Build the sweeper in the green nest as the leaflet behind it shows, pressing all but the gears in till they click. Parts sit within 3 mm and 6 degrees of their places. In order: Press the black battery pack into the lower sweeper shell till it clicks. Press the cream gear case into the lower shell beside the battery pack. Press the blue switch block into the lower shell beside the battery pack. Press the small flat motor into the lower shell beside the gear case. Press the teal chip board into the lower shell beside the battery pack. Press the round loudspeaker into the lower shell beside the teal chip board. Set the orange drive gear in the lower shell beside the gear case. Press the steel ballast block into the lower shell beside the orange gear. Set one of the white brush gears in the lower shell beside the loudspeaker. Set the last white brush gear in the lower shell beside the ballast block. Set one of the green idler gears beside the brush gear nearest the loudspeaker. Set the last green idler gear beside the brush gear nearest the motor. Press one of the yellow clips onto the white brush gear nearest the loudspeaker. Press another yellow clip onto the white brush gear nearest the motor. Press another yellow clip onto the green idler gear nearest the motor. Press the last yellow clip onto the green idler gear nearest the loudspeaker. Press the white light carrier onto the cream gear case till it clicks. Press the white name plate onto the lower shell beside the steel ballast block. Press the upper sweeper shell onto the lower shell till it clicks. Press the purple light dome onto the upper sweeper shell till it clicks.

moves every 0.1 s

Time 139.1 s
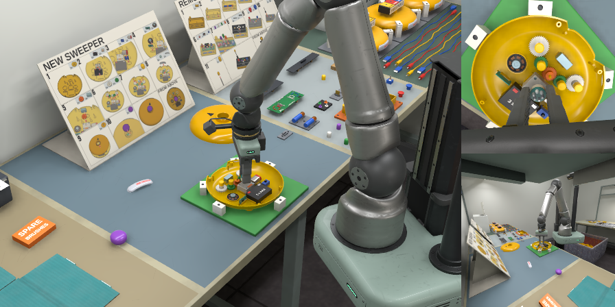C535 R511763603500600500481500598021e553628578

R500503500
R499506500
R499508500
R500508500
R500508500
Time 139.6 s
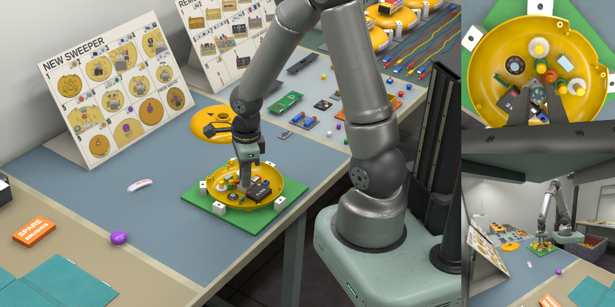C535 R511766603500600500481500598021e551629580

R500509500
hold
hold
R500504500
R500501500
hold
R500500500
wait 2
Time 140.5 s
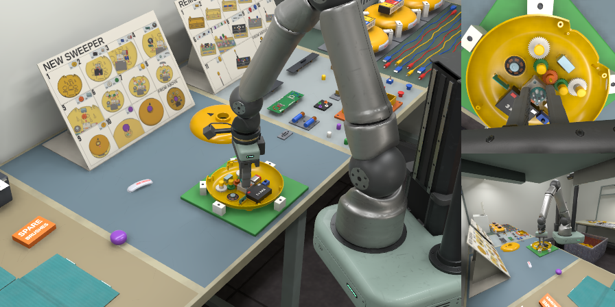C535 R511766603500600500481500598021e551629580

R500500500500500500510
R500500500500500500504
R500497500
R500491500
R494484500500495500500
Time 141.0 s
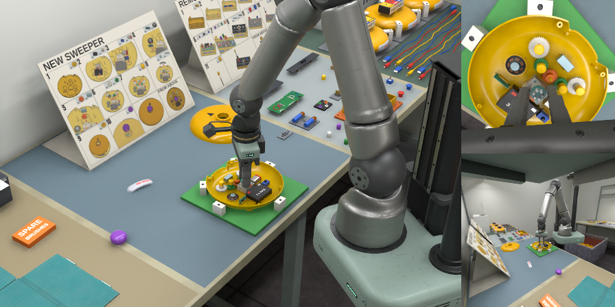C535 R511764603500600500481500598025e552629579

R485480501500486500500
R475483503500477501500
R467491503499471501500
R463498504499467501500
R462500504499466501500
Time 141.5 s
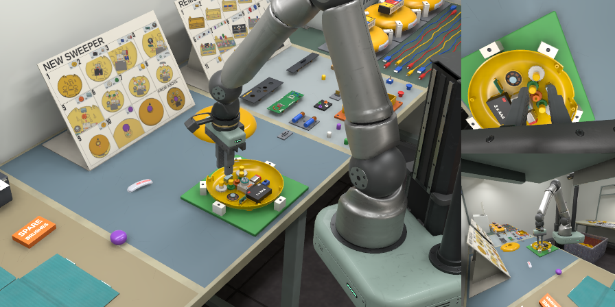C535 R497758604499600499440500580025e551630581

R463500503499467501500
R463501503499467502500e488516524
R462501503498466502500
R463500504498467501500
R462500503499467501500
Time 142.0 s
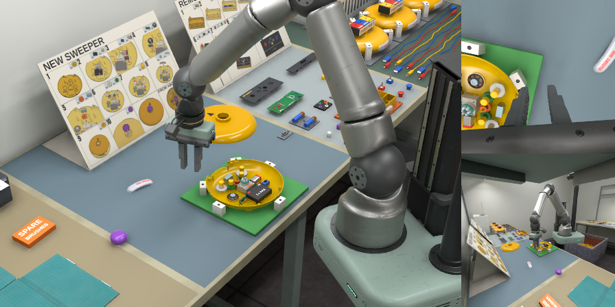C535 R476758606499600495404501528025e542639594

R462500503499466501500
R463500503499466500500
R463500504499467500500
R463502504499467500500
R464504503498468500500
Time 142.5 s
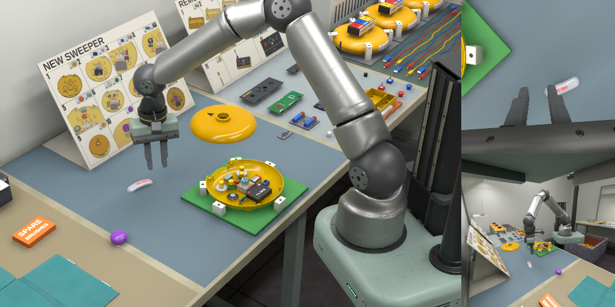C535 R457757607503600493404500471025e530653603

R471507502499474500500
R482510502500484500500
R492508500500492500500
R498504500
hold
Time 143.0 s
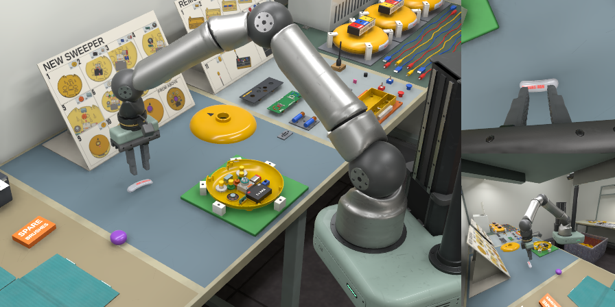C535 R446761608506600493420500440025e523661606

R500500500
hold
R500501500496500498540
R500504500490500493540
R500509501483500488540
R500512500476500483521
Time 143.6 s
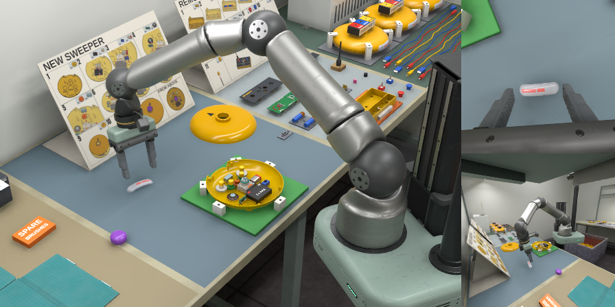C535 R446762608513598483420500440066e519670610

R500514500474500482500
R499517499476500483500
R500517499483500488500
R501517499492500494500
R501512500
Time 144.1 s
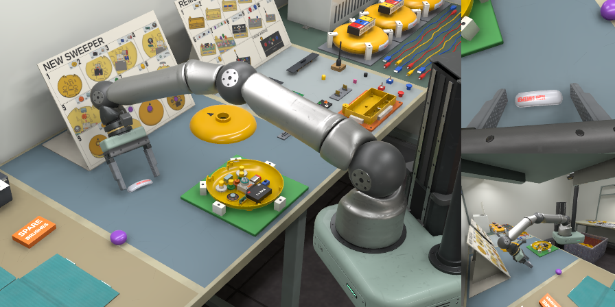C535 R446771608538577449420499440086e506701611

hold
hold
hold
hold
R500500500500500500497
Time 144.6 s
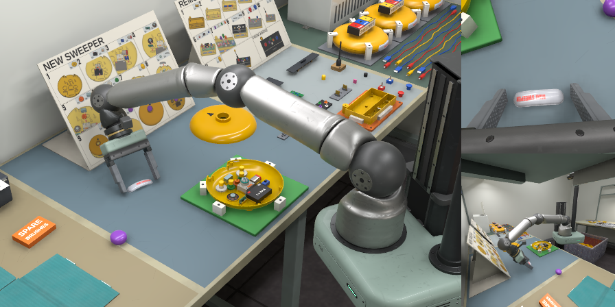C535 R446773608539576448420500440086e506702611

hold
R500500500500500500497
hold
R500500500501500500497
hold
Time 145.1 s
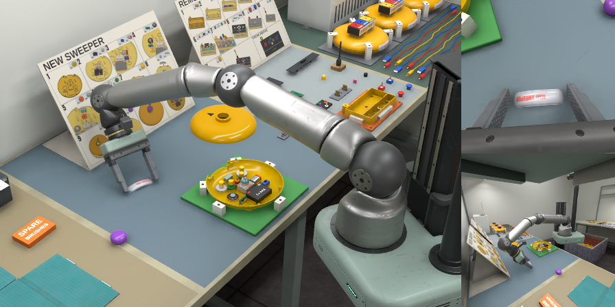C535 R446773608539577449420500440077e506702611

R500500500500500500497
hold
R500500500500500500497
hold
R500500500500500500497
hold
R500496500
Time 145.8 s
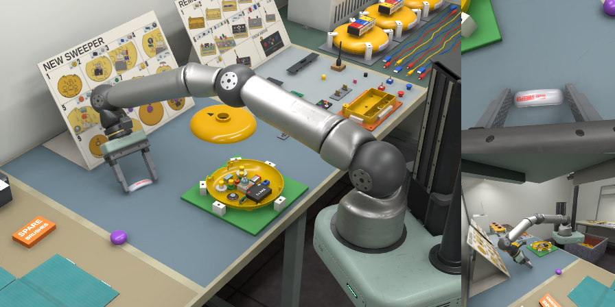C535 R446773608539577449420500440073e506702611

R500490500500500500497
R501481500501502501500
R503473501502505502500
R506472501504509503500
R507480501506513503500
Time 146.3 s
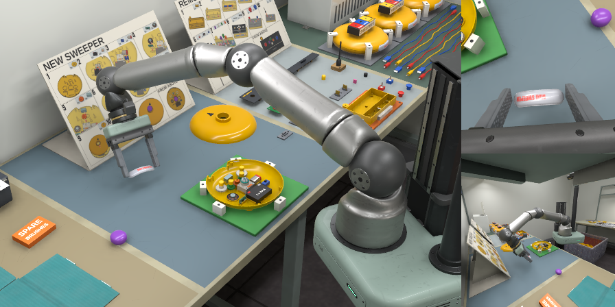C535 R448761608531580449414500448073e512690614

R509489502507516503500e530464511
R509494502508517504500e531466510
R510497502508516504500
R509498502508516503500
R509499502509517502500
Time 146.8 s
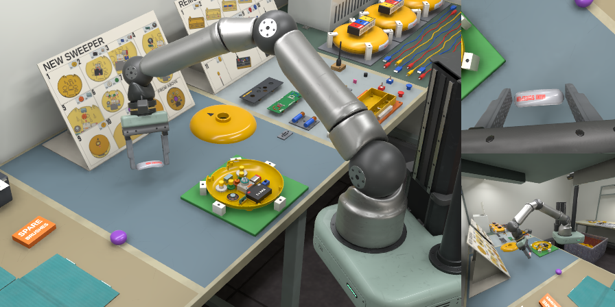C535 R453759609510589456403500478073e527671617

R509499502509517501500
R509500502508516501500
R509500502509516500500
R510500502509516500500
R509500502509516499500
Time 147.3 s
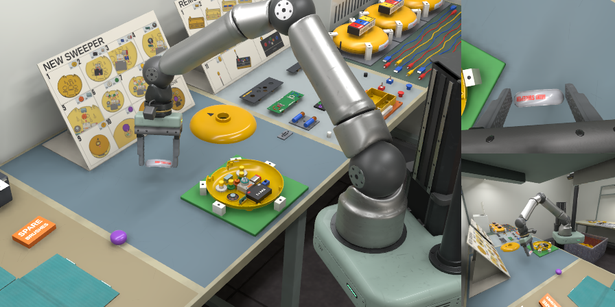C535 R458759610498595469400499506073e535657612

R509500503509516498500
R509499501509516498500
R509500501508516498500
R509500502508516497500
R509500502508516496500
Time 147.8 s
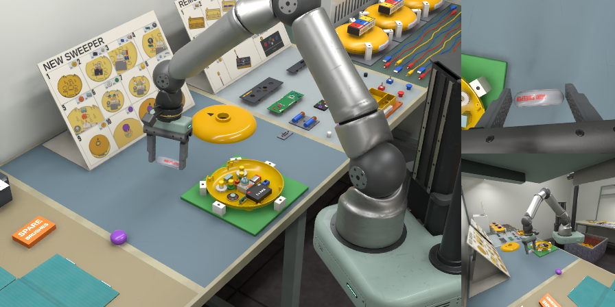C535 R463759611494599486407500537073e536647601

R509499502508516496500
R509500502508517495500
R509500501508517495500
R509500501507516494500
R510500502507516494500
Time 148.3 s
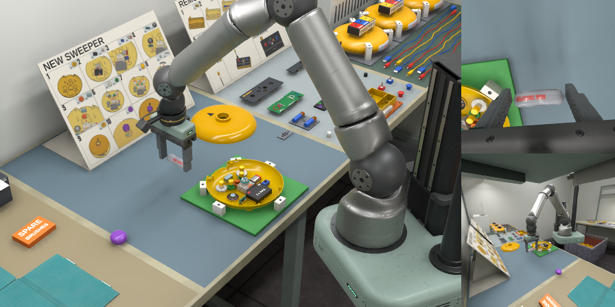C535 R468759613503600503425500566073e533642590

R509500502506516494500
R510500502506516493500
R509500502506516492500
R509500501505516492500
R509500502504516492500
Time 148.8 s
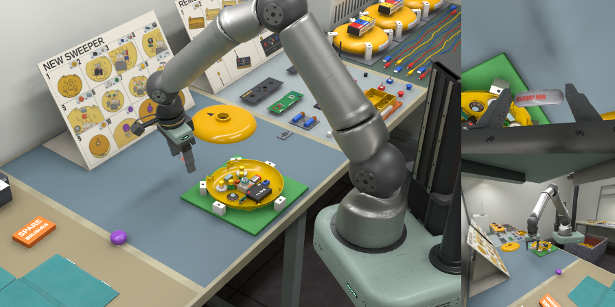C535 R473759613516598511447500585073e528642584

R509501502504517492500
R509500502504517492500
R509500502503516491500
R509500501502516491500
R509500502502516491500
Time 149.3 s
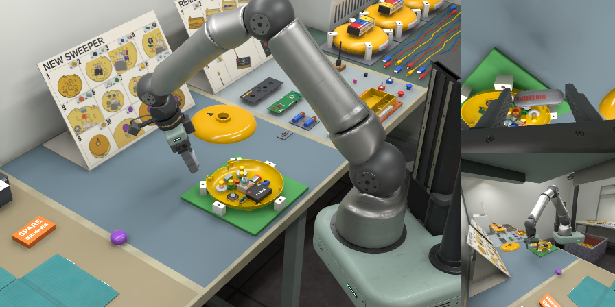C535 R479759615537593508479500598073e521646582

R510500502501516491500
R510501502501516491500
R509501502500516491500
R509500501499517491500
R510500502499517491500
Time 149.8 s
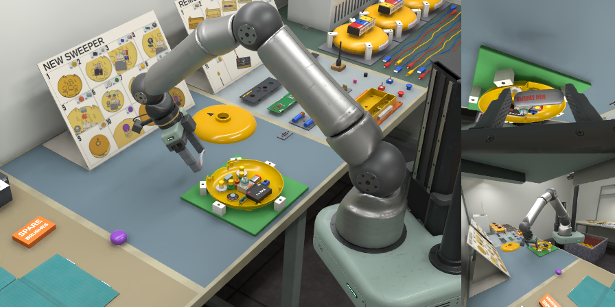C535 R483759616551586496507500600073e516652585

R510500502499516491500e496513513
R509500502498516492500e497513514
R509500502497516492500
R509501502497516491500
R509502502496516492500
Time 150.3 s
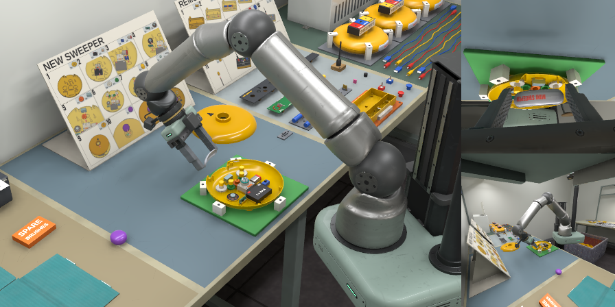C535 R489759617561575473540500591073e513660592

R510503502496517492500
R510504502495517492500
R507507501495514494500
R506510501497510496500
R504509500498506497500
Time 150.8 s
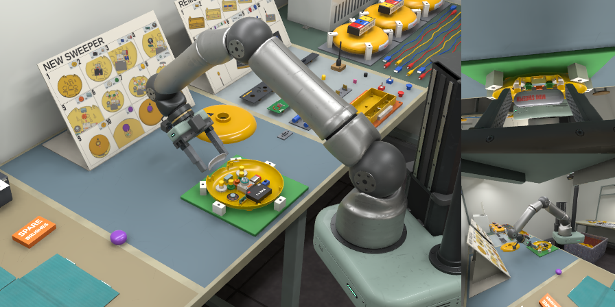C535 R493763618560565453562500578073e512668600

R501505500
hold
R500500500
hold
R500502500
R499506500
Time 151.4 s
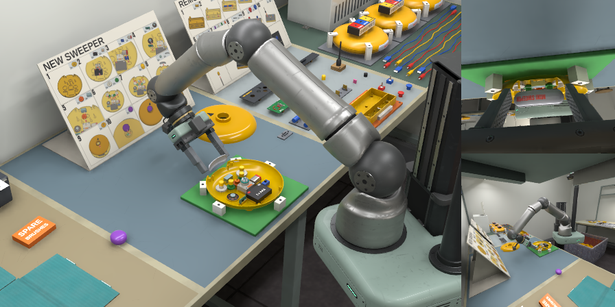C535 R493764618560564452563500578073e512669601

R499509500
R500509500
R500507500
hold
hold
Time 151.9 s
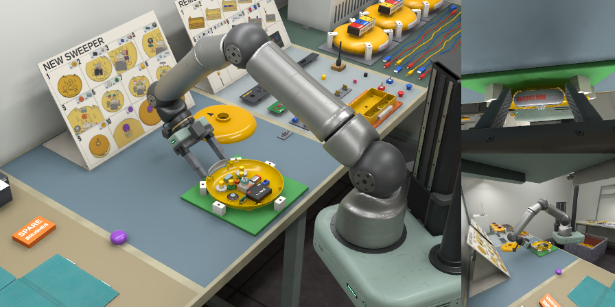C535 R493767618560564452563500578073e511672601

hold
R500501500500500501506
hold
hold
hold
R500499500
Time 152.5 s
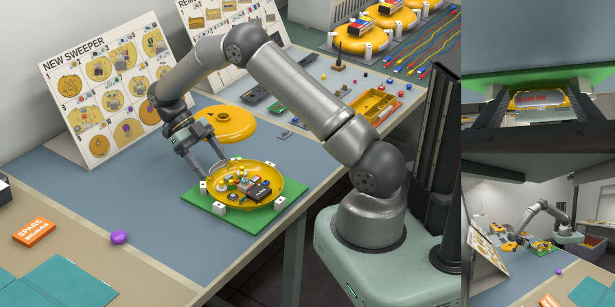C535 R493767618559564452563500578079e511672601

R499493500
R499487501501499501500
R500482500503491504500
R502481498506483507500
R504487496507476512500
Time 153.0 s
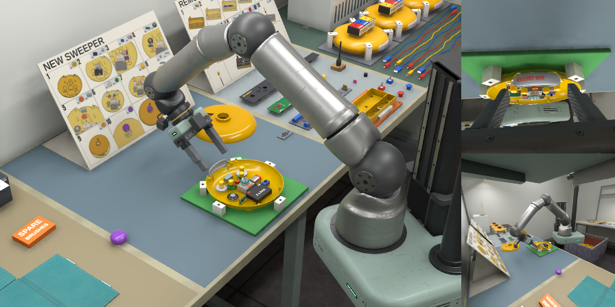C535 R493760617561572467548500588079e513663596

R506495496507471515500
R506498496506469516500
R505499495504468517500
R506500495502469517500
R506499495500469517500
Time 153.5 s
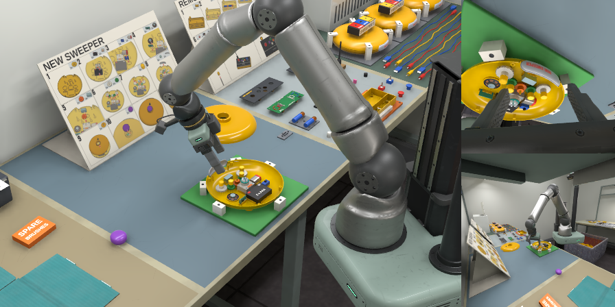C535 R497759615542591504490500600079e526643582

R506499495497469517500e535473491
R506500495495469517500e536477495
R506500495494469516500e535482498
R506500494492470515500
R506503495490471514500
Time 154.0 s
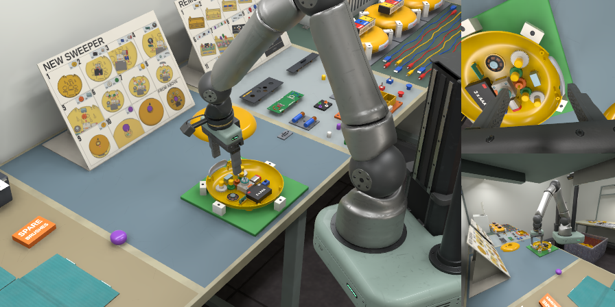C535 R500759612508599507436500577079e545632580

R505507496490474511500
R503510498494484506500
R501512499
R499512499
R500510500500500500500
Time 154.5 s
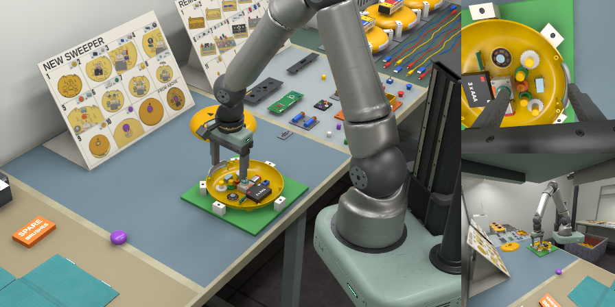C535 R501763611500600501422499563079e549632586

R500510500
hold
R500506500
R500502500
R500501500
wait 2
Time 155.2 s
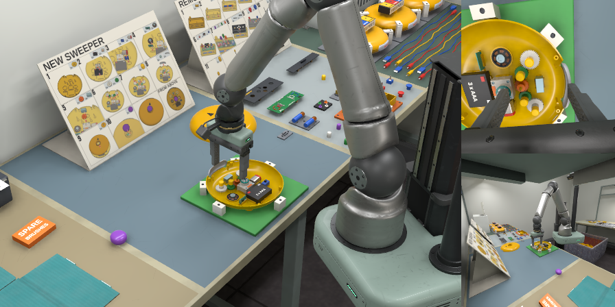C535 R501763611500600501422499563079e550632586

R500495500
R500487503500501500500
R499479515500504500500
R498476530500508500500
R498485543499512500500
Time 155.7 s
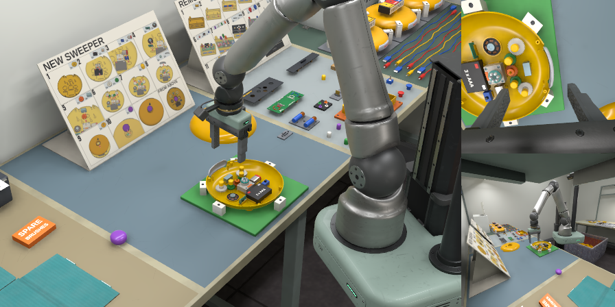C535 R500754620499600501428499569079e553630584

R498495551500515500500
R497500555500516500500
R498500555500516500500
R498500556500516500500
R497500555501515500500
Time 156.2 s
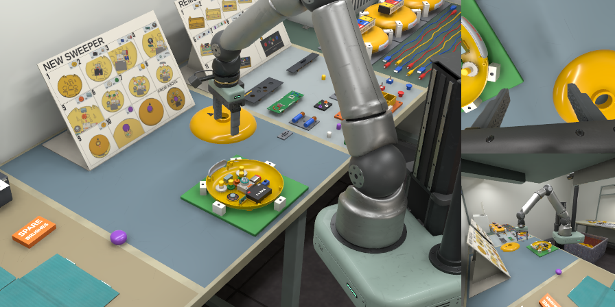C535 R499753651500600500452500588079e549638598

R497500555501515500500
R498501555500516500500
R498501552500515500500
R497500546501513500500
R498500533501509500500
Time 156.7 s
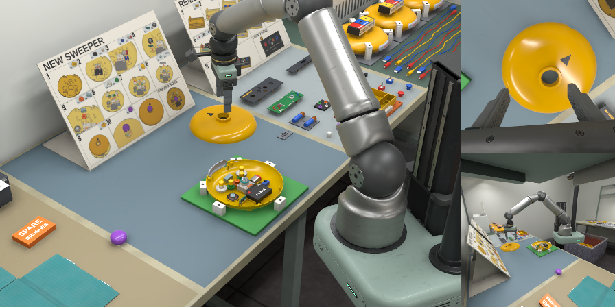C535 R497754676500600500476500597079e544652612

R499500521500506501500
R500500510
R500500503501501500500
hold
hold
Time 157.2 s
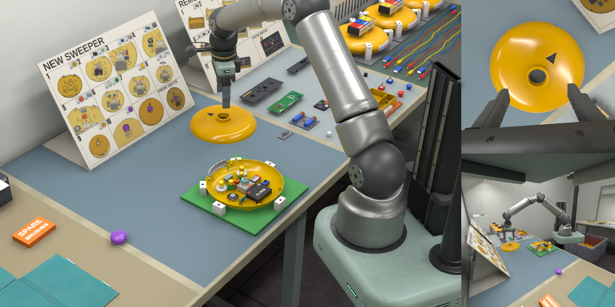C535 R496754682500600500481499598079e543655615

R500506499500500500478e502502503
R499512499
R499517500
R499520499
R500522499
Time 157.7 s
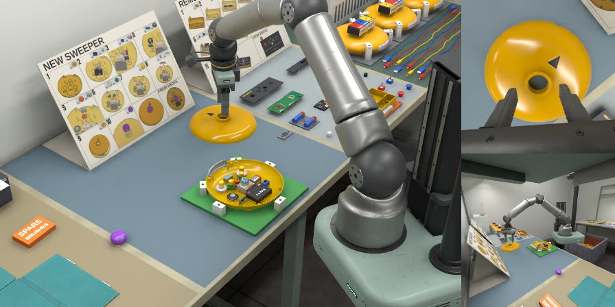C535 R496762681500600500481500598057e542658617

R500521500500501500500
R500518500
R500514500500500500500
R500507500
hold
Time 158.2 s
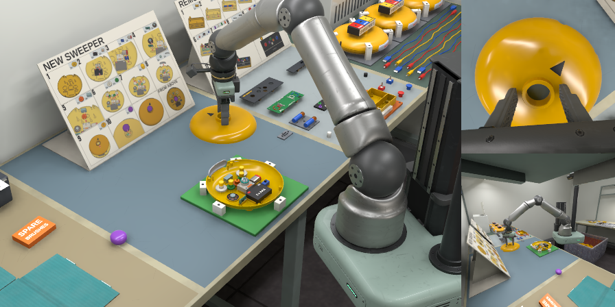C535 R496769682500600500482500598057e541662619

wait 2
R500500500500500500460
R500500500500500500460
R500500500500500500460
R500500500500500500490
R500496500500500500490
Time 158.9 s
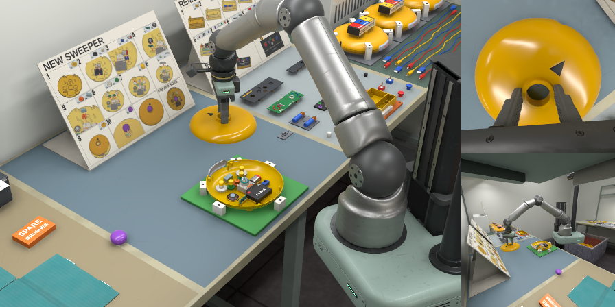C535 R496769682500600500482500598042e541662619

R500489500500500500490
R500477497
R501464492
R504465478500501500500
R507479460500502500500
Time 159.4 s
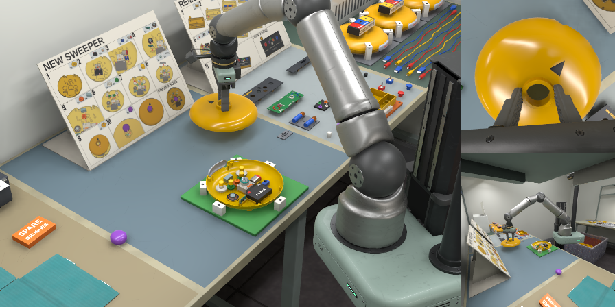C535 R497756677500600500482500598042e544653613

R508491448500503500500
R509497444499503500500
R510500444499503500500
R510500444
R510500444499502499500
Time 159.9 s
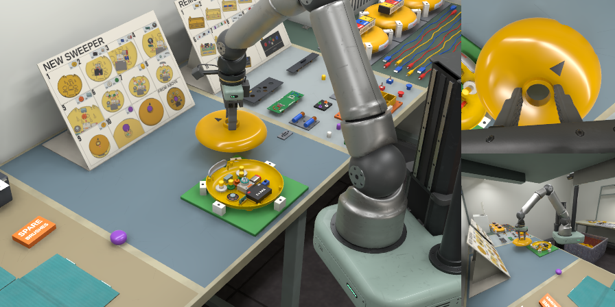C535 R503753647499600501487499599042e549636595

R509500444499503499500
R509500444500503500500
R510500444500503500500
R509500446499503500500
R508501449499502500500
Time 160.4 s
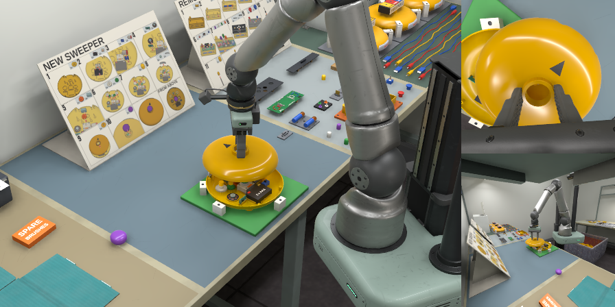C535 R508754619500600501493499600042e554627577

R507503459500502500500
R505506474
R502506487
hold
hold
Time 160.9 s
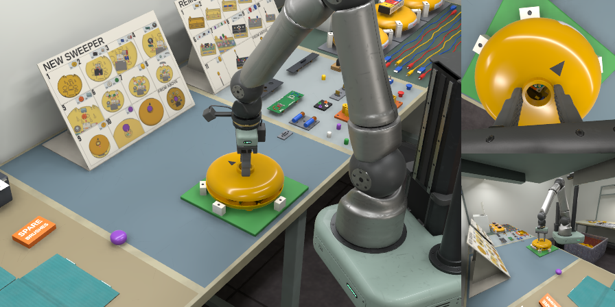C535 R511756603500600501495499600042e556625571

hold
hold
R500505500
R499509500
R499511500499500499500
